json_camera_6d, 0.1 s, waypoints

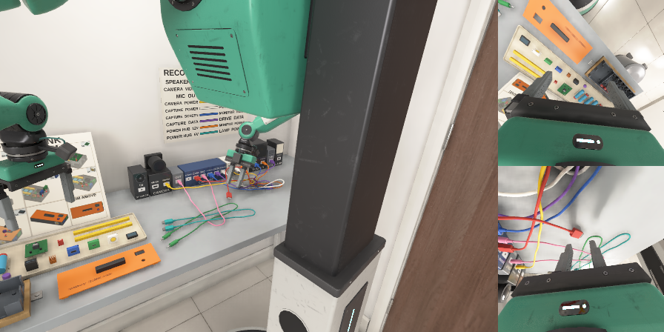R -60 65 1082, -29 96 -1, 89 27 -37, 34. L -440 92 589, -6 92 38, -36 34 -87, 110. Base. Camera 548, 5 -92 -39
{"right": {"position": [-0.060, 0.065, 1.082], "rotation": [0.356, 0.114, 0.927, 0.888, 0.266, -0.374], "gripper": 0.034}, "left": {"position": [-0.440, 0.092, 0.589], "rotation": [0.930, 0.188, -0.316, -0.364, 0.340, -0.867], "gripper": 0.110}, "base": [0.000, 0.000, 0.000]}

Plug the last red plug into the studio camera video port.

{"right": {"position": [-0.066, 0.067, 1.082], "rotation": [0.155, 0.021, 0.988, 0.962, 0.226, -0.156], "gripper": 0.034}, "left": {"position": [-0.440, 0.093, 0.589], "rotation": [0.926, 0.189, -0.326, -0.373, 0.343, -0.862], "gripper": 0.110}, "base": [0.001, 0.000, 0.000]}
